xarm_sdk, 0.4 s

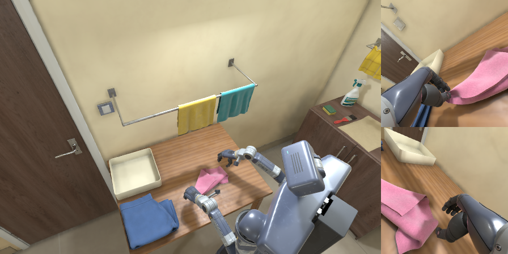R 499 -171 883, 13 14 -98, 98 14 14, 46, tips 15 16 124, 21 78 126, 4 77 125, -12 78 121, -28 81 110. L 493 139 854, 31 -5 -95, -95 5 -31, 1, tips 16 -37 125, 22 -53 126, 4 -53 125, -12 -47 122, -28 -49 109. Base. Camera 9 609 2159, 50 -48 -72, -69 -72 0
right.set_servo_cartesian([498.6, -170.7, 883.4, 171.6, -6.7, 98.9])
right.set_gripper_position(411)
right.move_thumb(14.9, 16.2, 124.0)
right.move_index(20.9, 77.9, 125.5)
right.move_middle(4.0, 77.4, 125.1)
right.move_ring(-12.1, 78.3, 121.4)
right.move_little(-27.7, 80.8, 109.7)
left.set_servo_cartesian([492.6, 138.9, 854.4, -161.7, -1.9, -93.7])
left.set_gripper_position(6)
left.move_thumb(16.4, -37.1, 124.7)
left.move_index(21.6, -52.6, 126.4)
left.move_middle(4.5, -52.8, 125.3)
left.move_ring(-12.3, -47.0, 121.5)
left.move_little(-27.9, -48.8, 109.5)
base.move(0.0, 0.0, 0.0)

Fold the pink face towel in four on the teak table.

right.set_servo_cartesian([499.2, -167.2, 882.4, 171.5, -6.8, 99.0])
right.set_gripper_position(412)
right.move_thumb(15.2, 16.1, 123.8)
right.move_index(21.6, 77.4, 125.3)
right.move_middle(3.7, 77.7, 125.4)
right.move_ring(-12.1, 78.9, 121.3)
right.move_little(-27.6, 80.7, 109.7)
left.set_servo_cartesian([492.5, 141.0, 852.6, -161.8, -2.8, -94.0])
left.set_gripper_position(0)
left.move_thumb(20.2, -76.3, 103.5)
left.move_index(18.4, -27.9, 114.1)
left.move_middle(4.3, -42.8, 120.2)
left.move_ring(-12.3, -46.9, 121.5)
left.move_little(-27.8, -48.7, 109.5)
base.move(0.1, 0.0, 0.0)
